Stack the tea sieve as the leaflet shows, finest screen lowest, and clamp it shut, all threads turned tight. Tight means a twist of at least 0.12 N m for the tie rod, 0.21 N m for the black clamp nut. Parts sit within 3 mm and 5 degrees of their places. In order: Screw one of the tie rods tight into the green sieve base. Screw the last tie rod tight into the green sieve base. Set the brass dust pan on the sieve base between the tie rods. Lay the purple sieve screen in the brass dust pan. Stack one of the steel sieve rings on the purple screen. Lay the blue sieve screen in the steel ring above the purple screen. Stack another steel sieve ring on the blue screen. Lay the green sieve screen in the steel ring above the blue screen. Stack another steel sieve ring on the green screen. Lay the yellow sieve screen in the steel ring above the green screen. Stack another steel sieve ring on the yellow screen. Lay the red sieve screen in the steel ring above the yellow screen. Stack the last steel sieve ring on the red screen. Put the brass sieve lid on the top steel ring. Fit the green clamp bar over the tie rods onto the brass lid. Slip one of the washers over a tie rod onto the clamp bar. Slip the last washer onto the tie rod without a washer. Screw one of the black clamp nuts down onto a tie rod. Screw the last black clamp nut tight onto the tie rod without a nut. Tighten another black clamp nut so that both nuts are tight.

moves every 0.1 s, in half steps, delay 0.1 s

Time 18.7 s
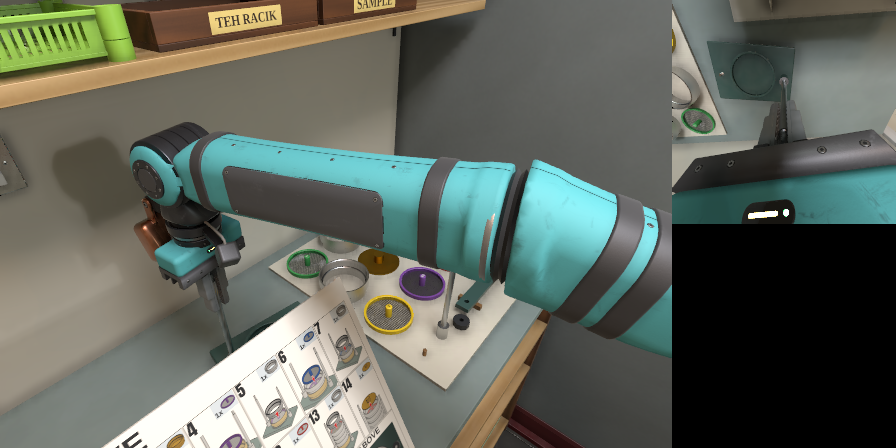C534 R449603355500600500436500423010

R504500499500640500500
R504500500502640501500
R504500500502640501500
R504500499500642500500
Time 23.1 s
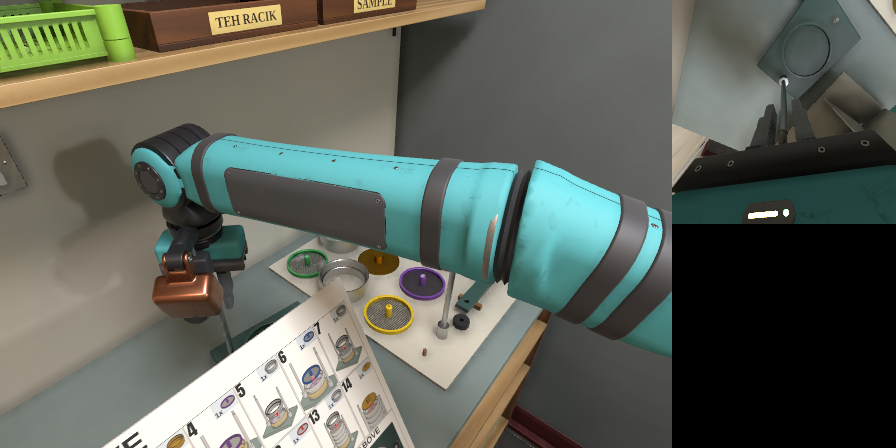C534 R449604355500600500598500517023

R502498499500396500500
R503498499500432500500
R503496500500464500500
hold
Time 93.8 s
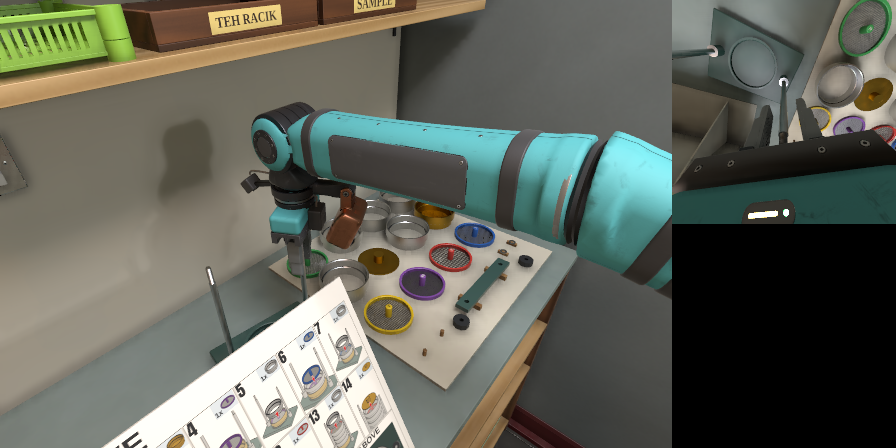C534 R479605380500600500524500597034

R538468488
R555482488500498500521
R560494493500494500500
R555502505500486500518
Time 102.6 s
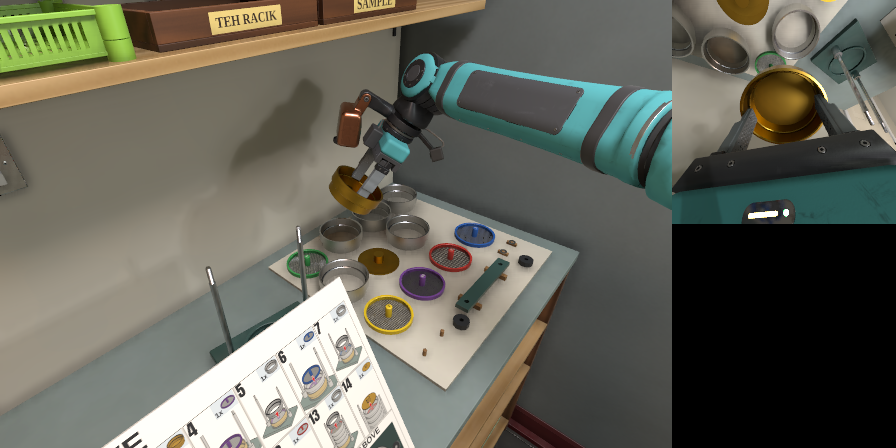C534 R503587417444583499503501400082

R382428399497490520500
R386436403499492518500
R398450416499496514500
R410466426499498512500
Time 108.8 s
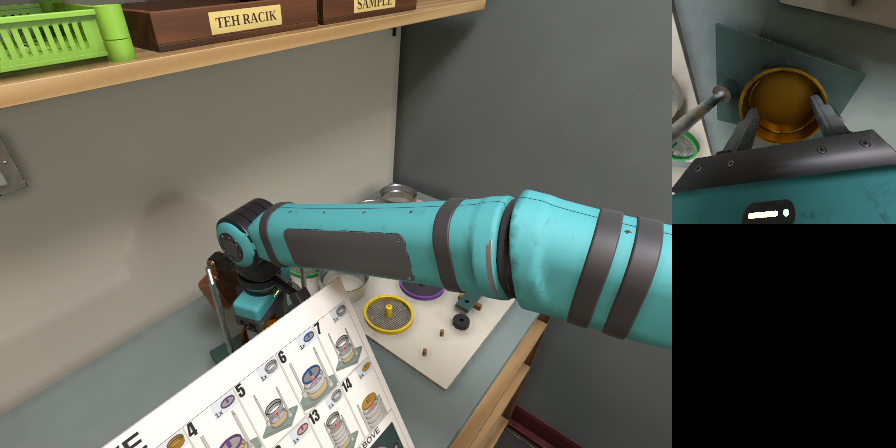C534 R464637368500600500464500407072

R504460499500502500500
R507434491500508500500
R511414483500516500500
R516402476500524500500
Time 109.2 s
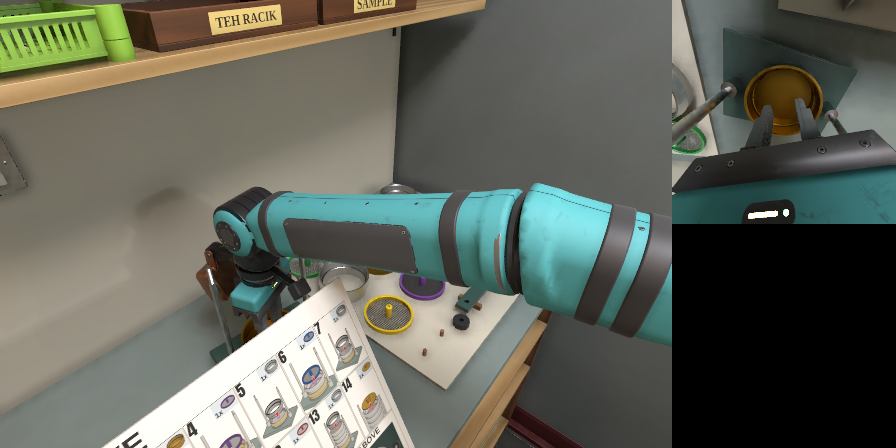C534 R464630367500600500461500408032

R518404477500526500500
R521418479497524499500
R521428484497520499500
R525436492499520498500
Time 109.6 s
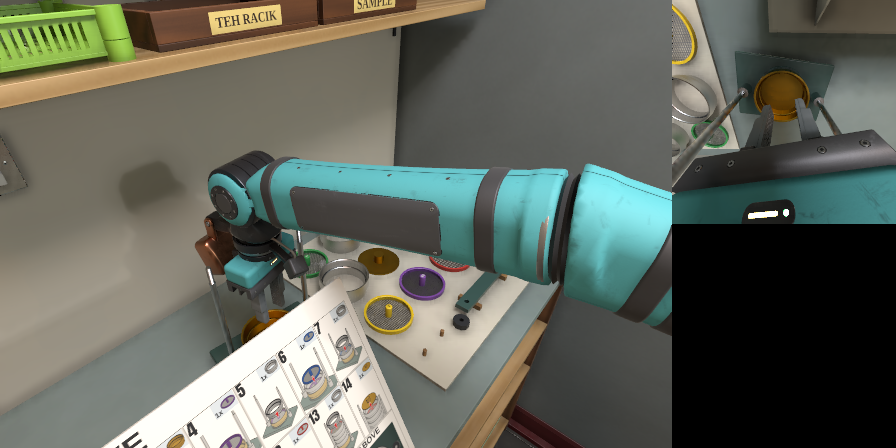C534 R467615363500600500448500414032

R528440499500518500500
R533444507500518500500
R538448512500518500500
R543456521500518500500
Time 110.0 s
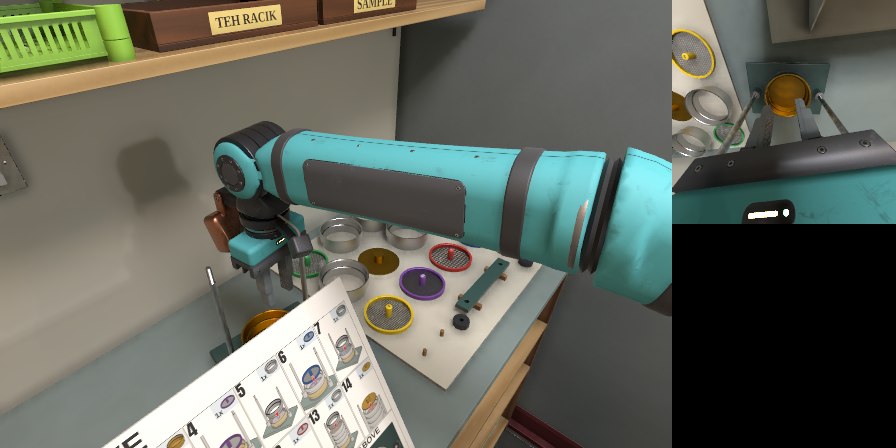C534 R472605363501600499439500421032

R547464527500516500500
R548474536500514500500
R552480545500512500500
R556492552
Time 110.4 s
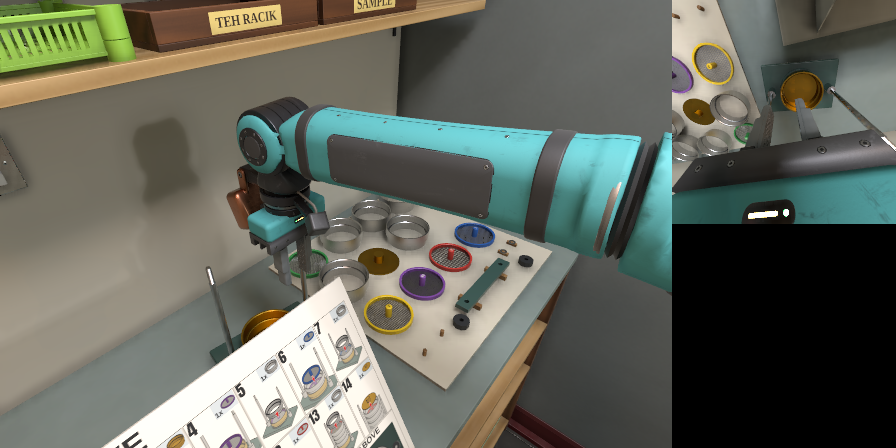C534 R479600368500600499432500427032

R558502558
R557514559501498499500
R556524557501492499500
R556536549501484501500
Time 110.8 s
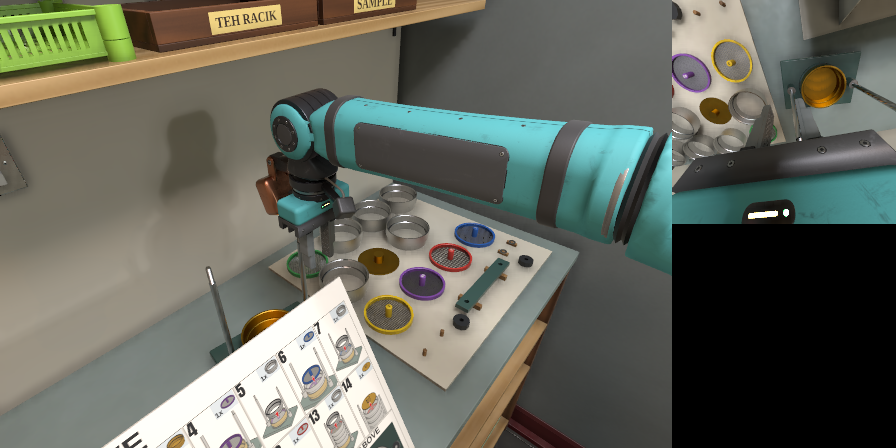C534 R488601378501600499431500428032

R554546543501476501500
R554562530501466501500
R549576521503456500500
R554596519501448502500
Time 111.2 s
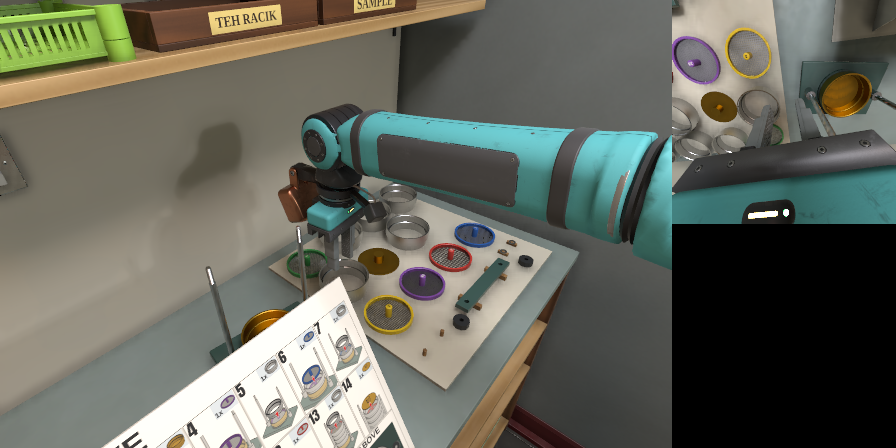C534 R497610385500600500443500418032

R560608523501446502500
R568608534500456500500
R570596541500468500500
R577574549502480499500
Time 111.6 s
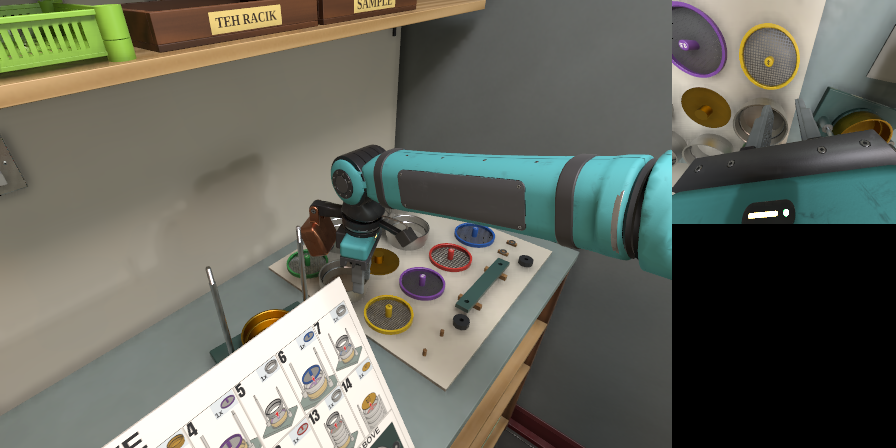C534 R507628390499600500469500405032

R584552554
R598526560502502499500
R605506563500512500500
R607494561500518500500
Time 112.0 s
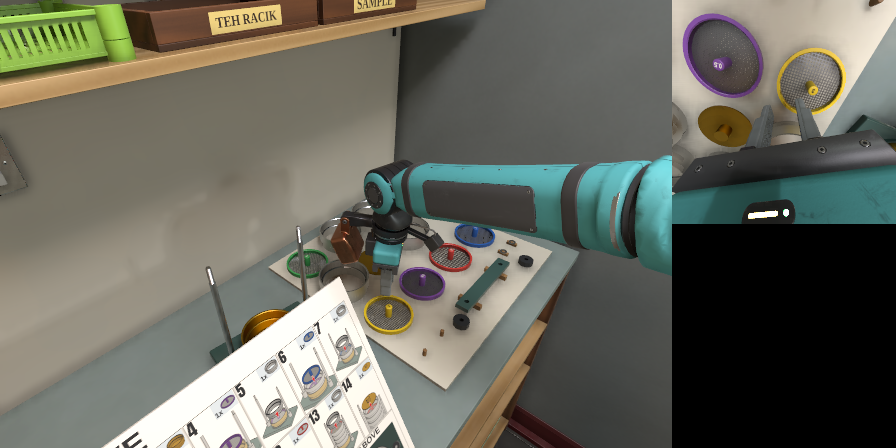C534 R522637399499600500474500404032

R600488550499522498500
R579488538501520497500
R557490524501516497500
R531494514
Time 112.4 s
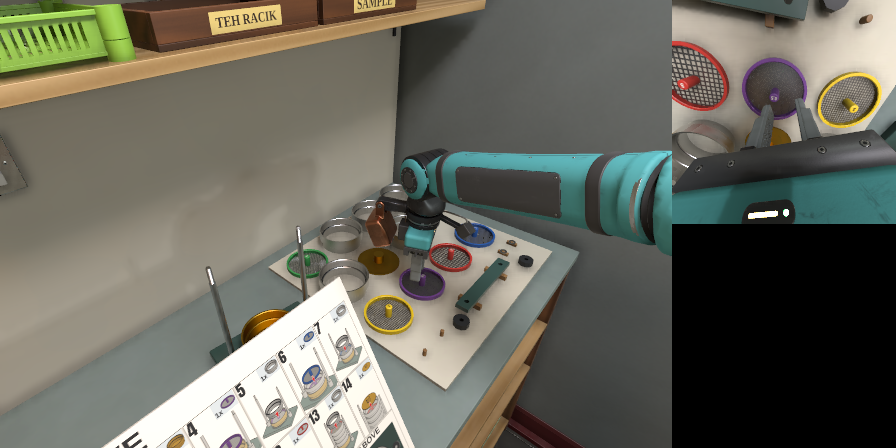C534 R538635408499600500463499407032

hold
hold
hold
hold
hold
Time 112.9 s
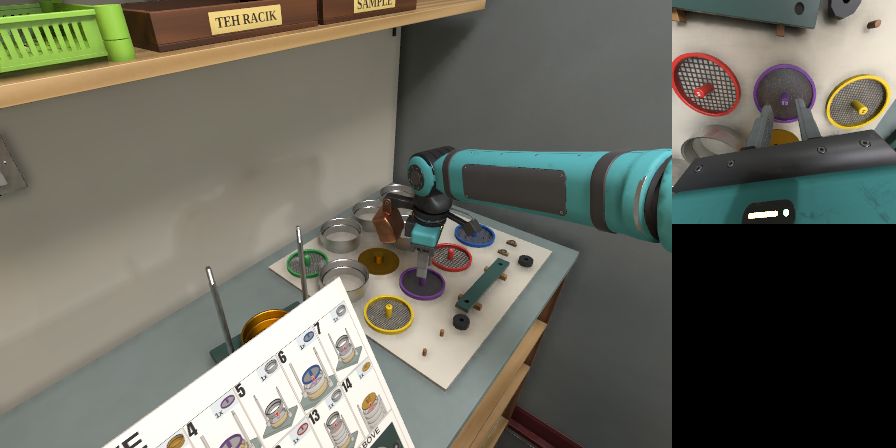C534 R541635409500600500460500408032

hold
R500498496
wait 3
R499514498
R499532498
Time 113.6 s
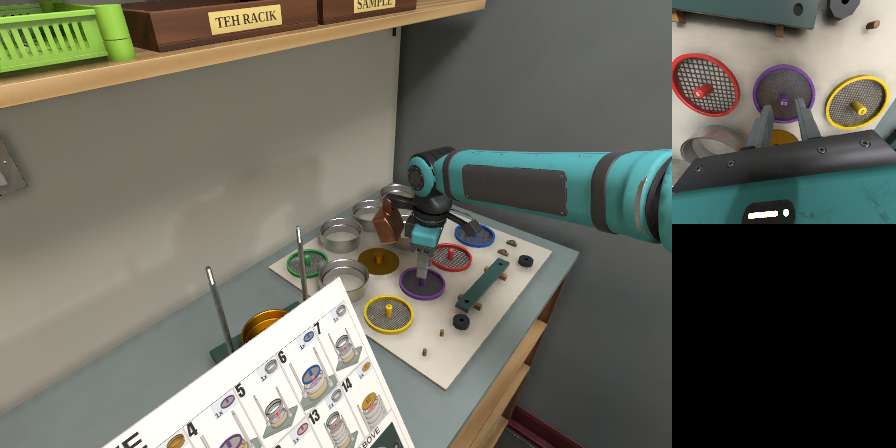C534 R541635409500600500460500408032

R499544498
R502544499
R502528499
hold
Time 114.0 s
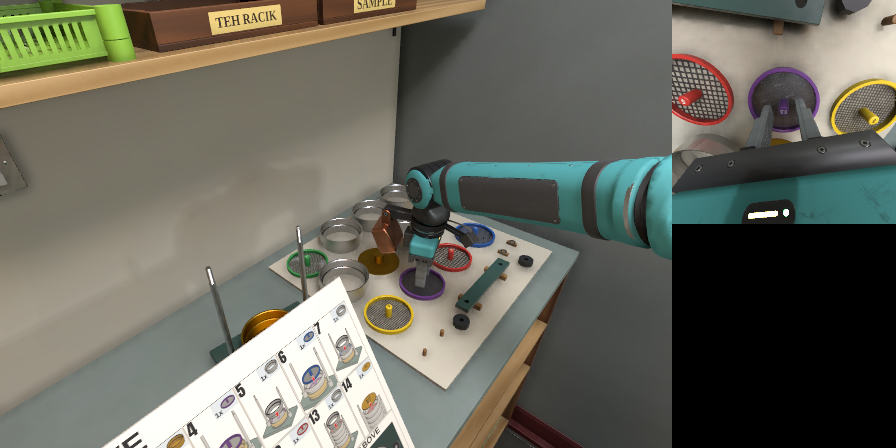C534 R541643409500600500460500408032

hold
R501498497500500500468
hold
hold
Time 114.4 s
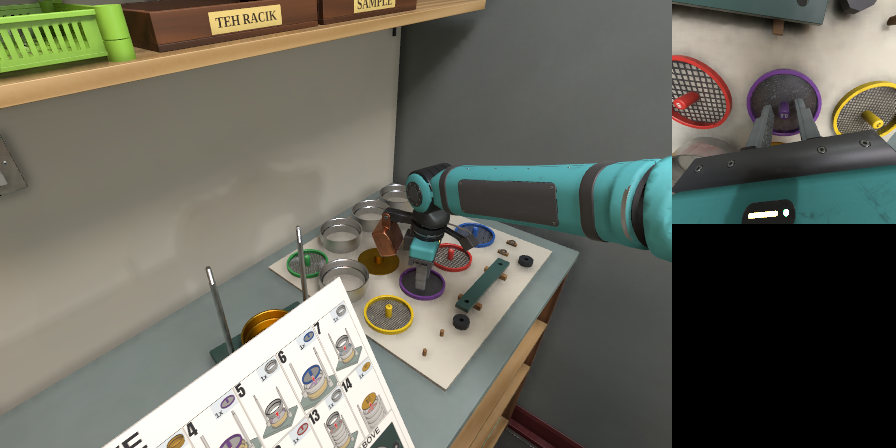C534 R541644409500600500460500408020

hold
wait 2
R499482498
R499466498
R495450493500498500500
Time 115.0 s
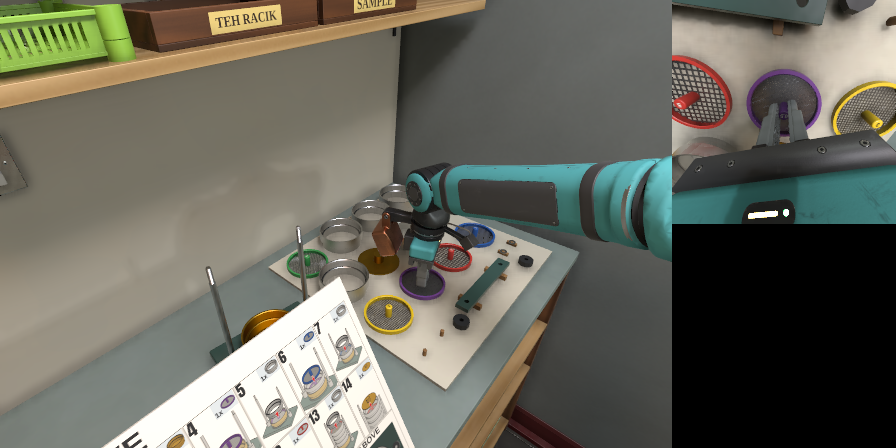C534 R541643409500600500460500408013

R488446483500494500500
R474446465500484500500
R460444447501474502500
R443436426501464502500
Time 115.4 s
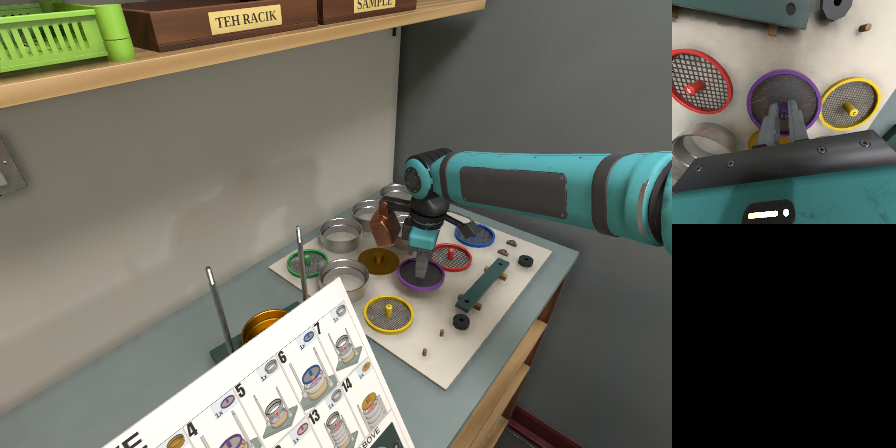C534 R538634406500600500465500406013

R429428410501458502500
R419420398499452502500
R414418394498452502500
R413418395499454504500
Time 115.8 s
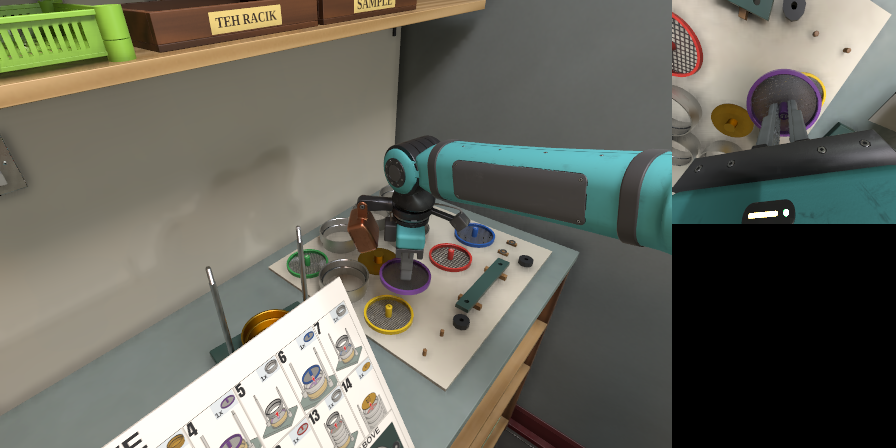C534 R526622391499600501490501401013

R413424401498462504500
R422434416498472504500
R430444430498482502500
R435454443498494502500
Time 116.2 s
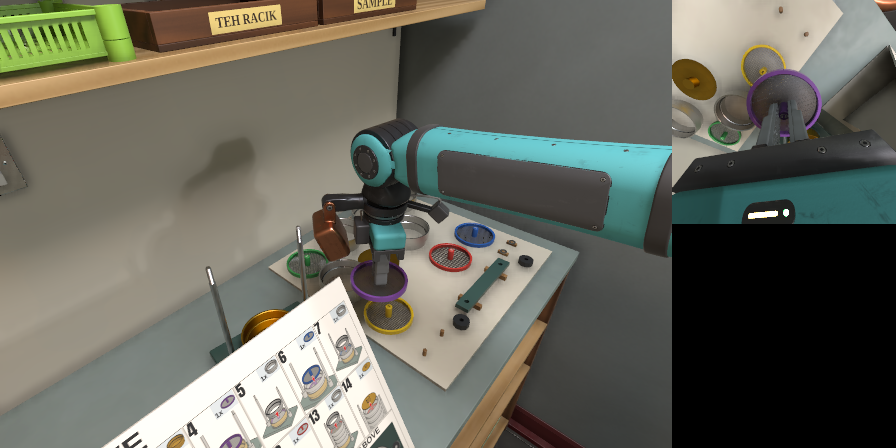C534 R512610375498600500511500401013

R435460453500504502500
R432464463500518502500
R429466471500532502500
R426470478500544502500
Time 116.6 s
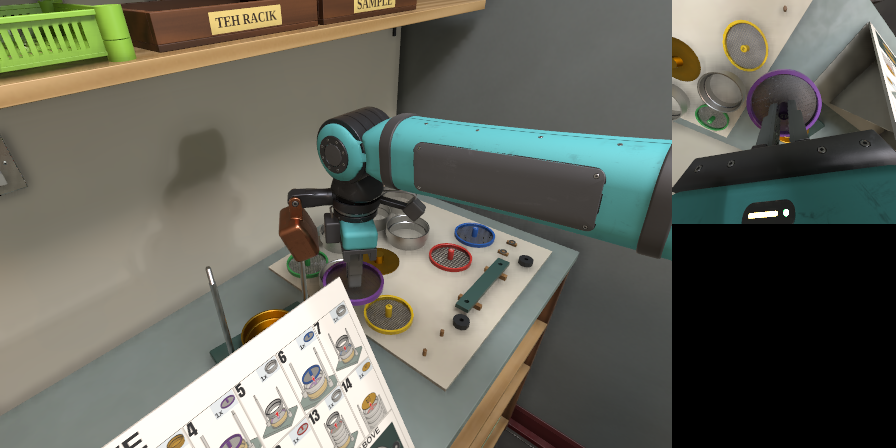C534 R500603367497600500508500400013

R423478482500552500500
R417492476500556500500
R413508471500556498500
R409534469497552496500
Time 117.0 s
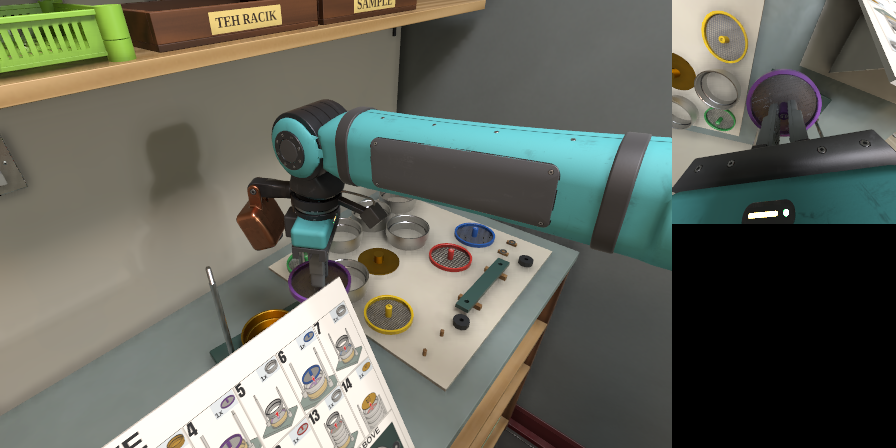C534 R486600364498600501477500403013

R411556477496548495500
R422578497496532495500
R435588516498514496500
R452590529500494500500
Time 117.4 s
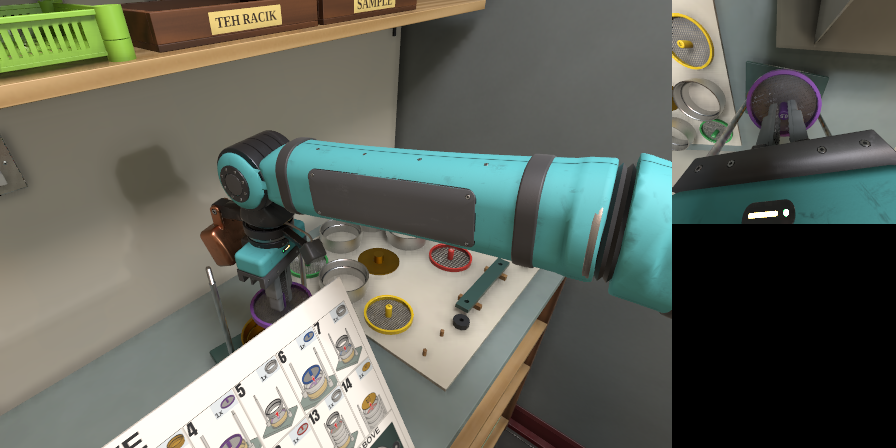C534 R471610361501600499453500412013

R463586533501482502500
R477568530502480504500
R487548524502484504500
R496524515
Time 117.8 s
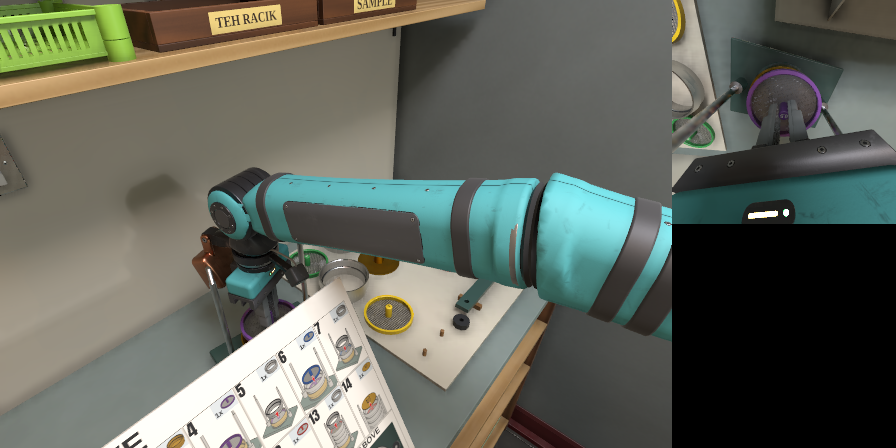C534 R464625366501600500461500408013

hold
hold
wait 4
R504496500
hold
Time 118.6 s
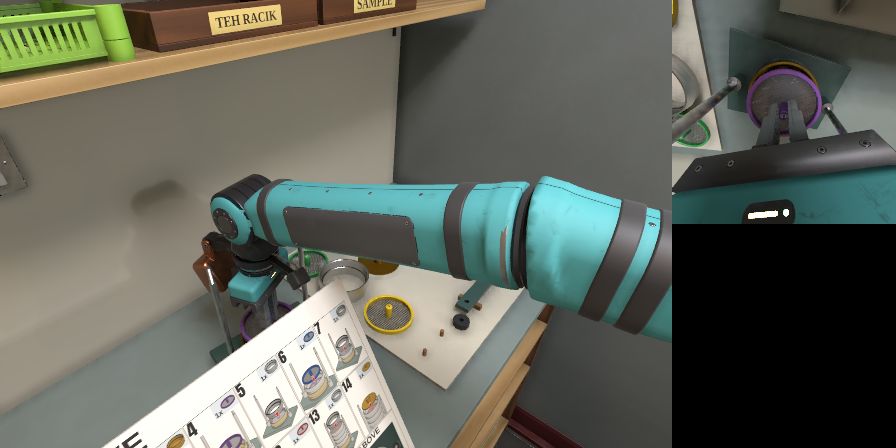C534 R464627368500600500463500407013

hold
hold
R502508499
R502520499
R502532499
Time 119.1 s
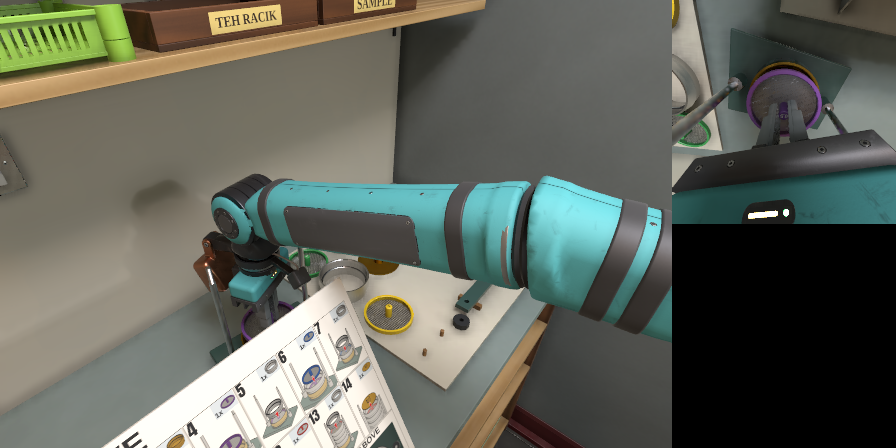C534 R464627368500600500463500407013

R504536499
R503534501
R503528501
R502518499
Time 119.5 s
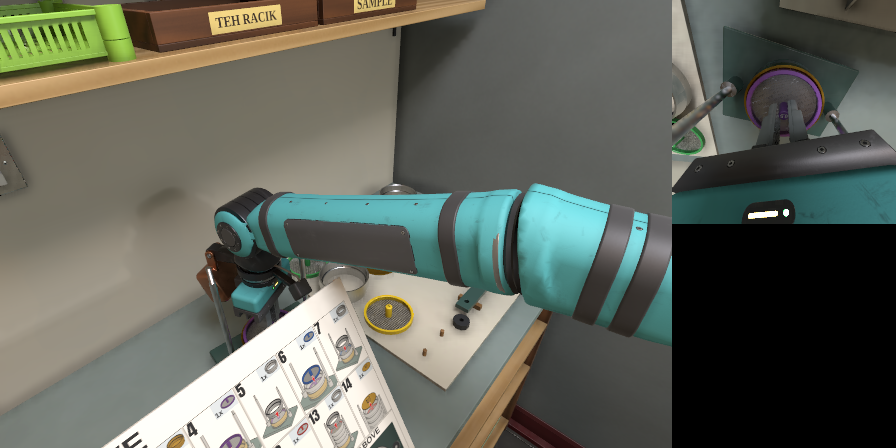C534 R464633368500600500463500407013

hold
hold
hold
R502498499500500500519
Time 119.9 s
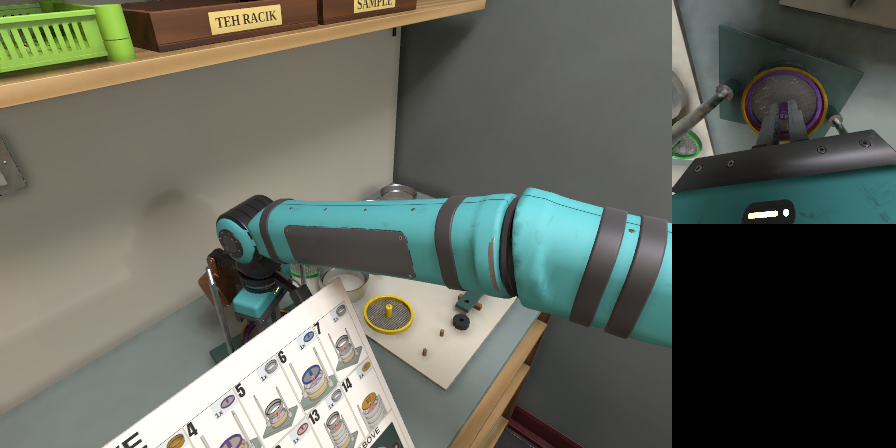C534 R464636368500600500463500407013

R502494499
R502480499
R503462501500498500520
R504444509499498498500
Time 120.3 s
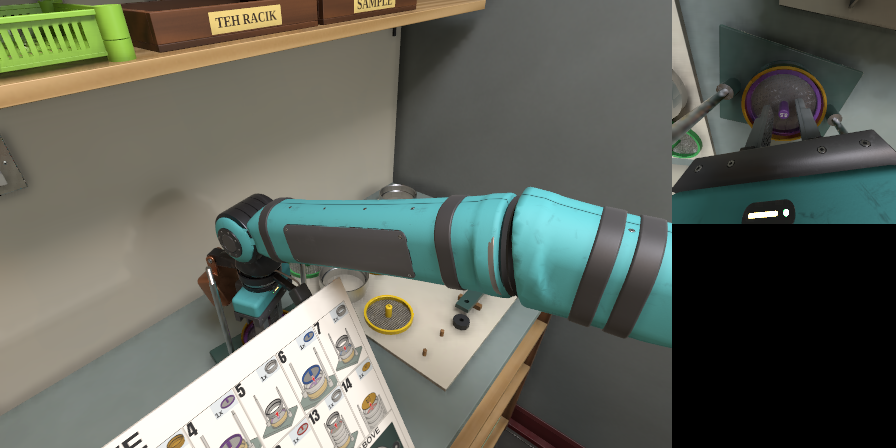C534 R464634368500600500463500407042

R504434520499500496507
R505430535498502494500
R509430546497504493500
R512436553496506491500
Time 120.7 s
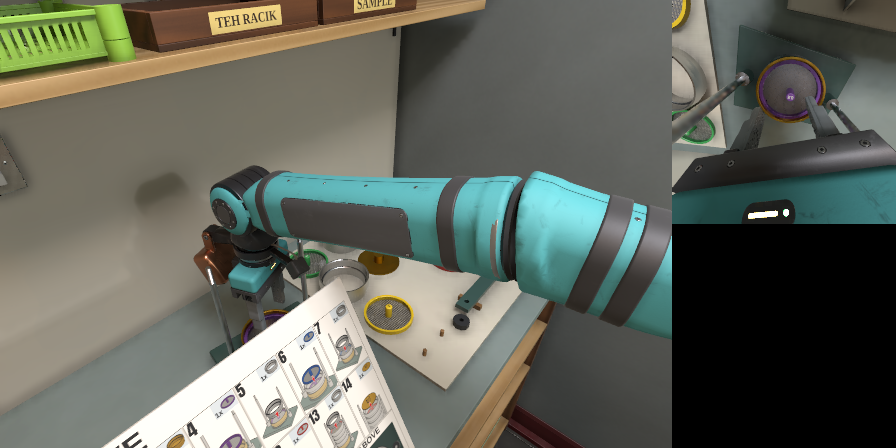C534 R464624372502600499463500407058

R517442558497506493500
R523454562498506494500
R531466567498506496500
R536486569498506496500
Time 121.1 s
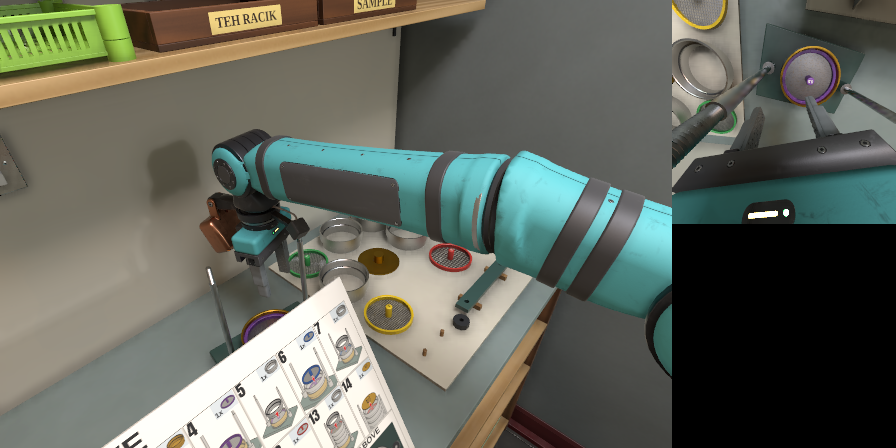C534 R467615382506600497460500408058

R542502571499506498500
R549518570500506500500
R559532570501504502500
R577550570503500505500
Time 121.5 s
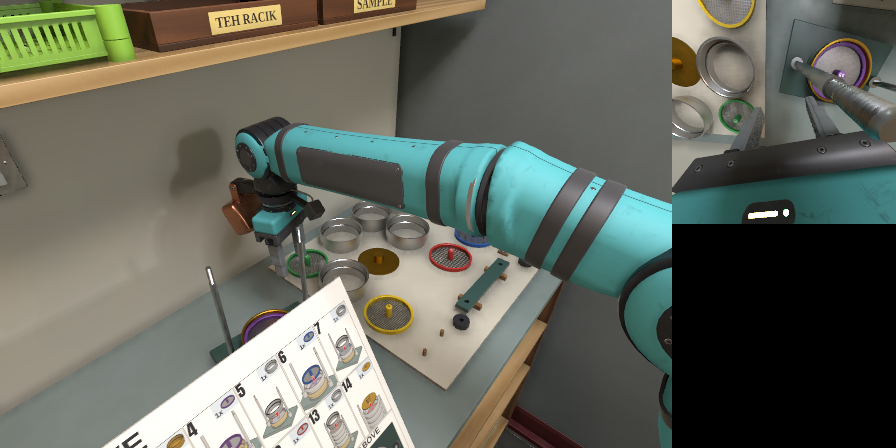C534 R474616394507600496457499410058

R592564566506496508500
R598568557506494508500
R592562545506494508500
R572546531503494507500
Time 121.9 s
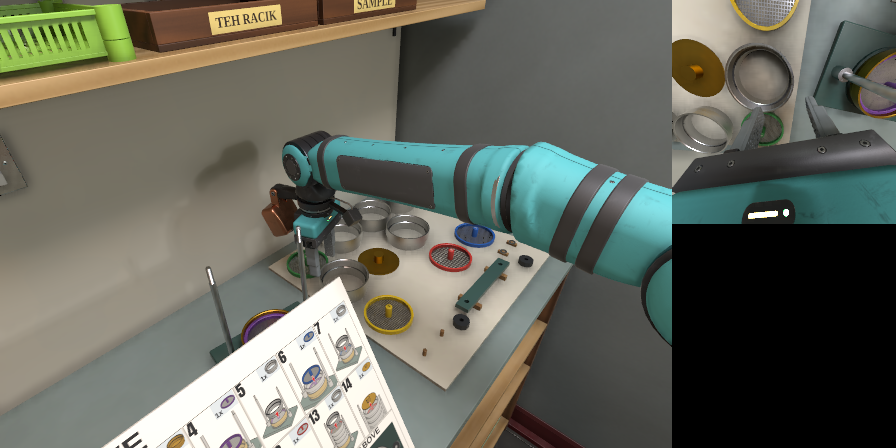C534 R489627405503600498458500409058

R551532521502496505500
R528516509
R514506503
hold
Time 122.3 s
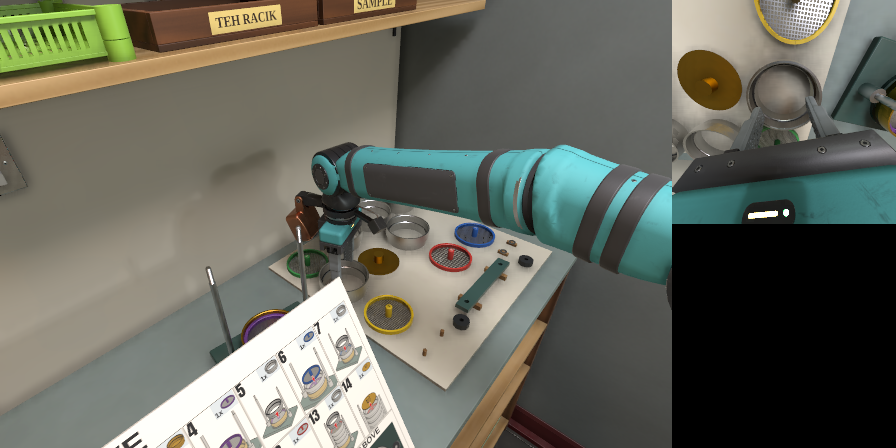C534 R497632409500600499460499408058

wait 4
R499498498
hold
hold
hold
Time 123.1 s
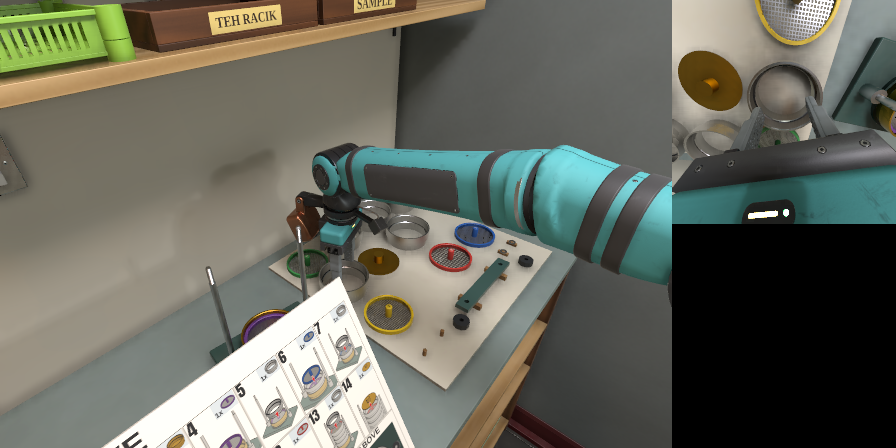C534 R497633408500600500460500408058

R503508497
R505520496
R504536494
R503542497
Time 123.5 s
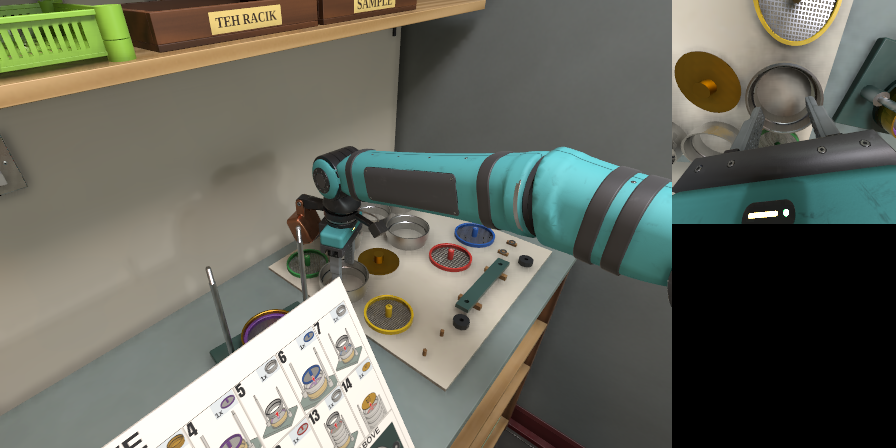C534 R497635408500600500460500408058

R503542497
R502532499
R503520497
R502508499501500502526
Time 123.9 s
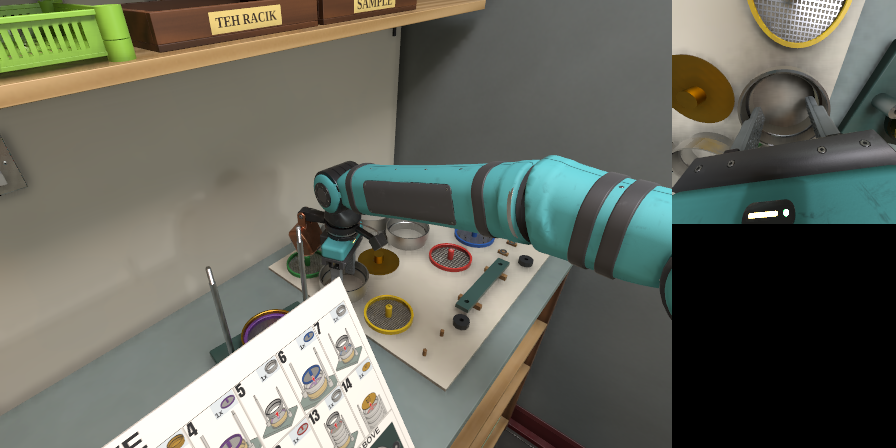C534 R498642408500600500460500408058

R502502499
R502500499
hold
hold
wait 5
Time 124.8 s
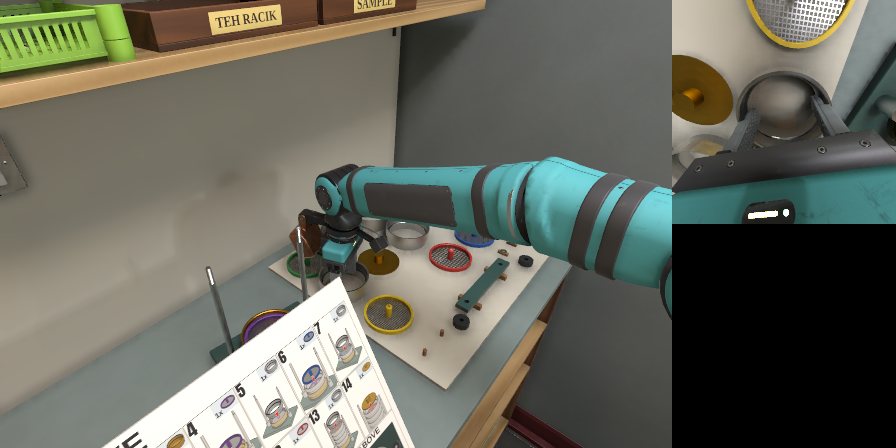C534 R498643408499600500460500408073

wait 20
R502484499
R499466498500498500500
R498432494504492509500
R493406490509482520500
R489374483513470536500
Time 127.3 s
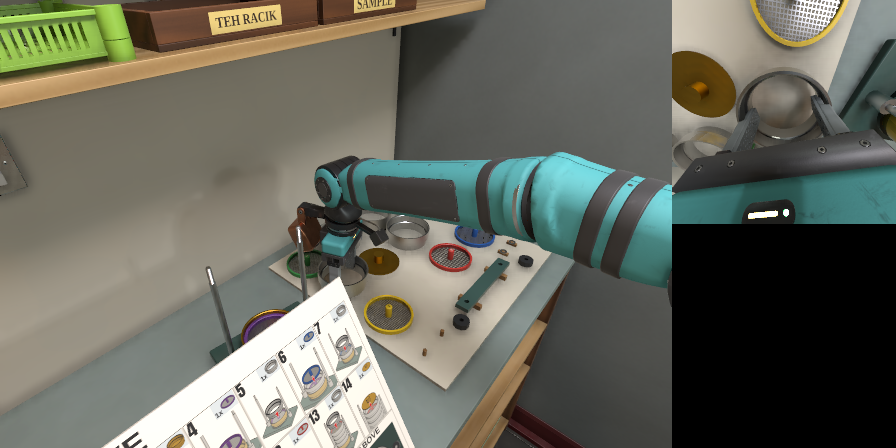C534 R497636408497600501463499407073

R481354477515458550500
R474338473513452559500
R469332469510452562500
R462330466506454558500
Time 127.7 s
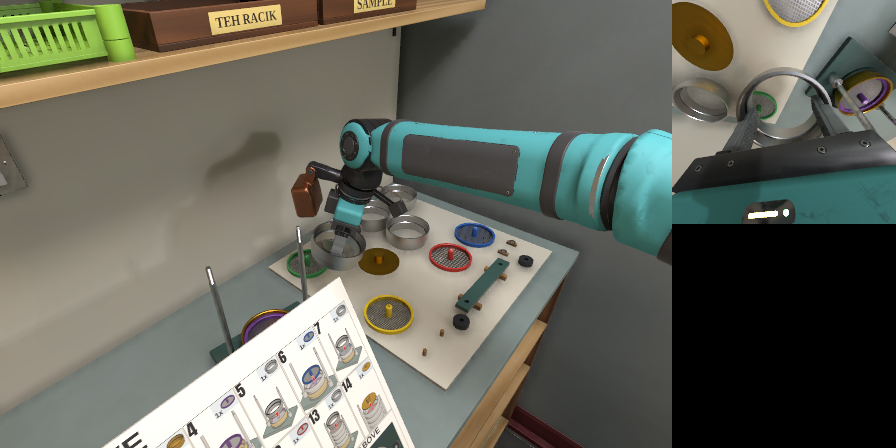C534 R494612404469595504486500401073

R452334463502458554500
R441348460500466548500
R429366456497474540500
R418394447496484532500
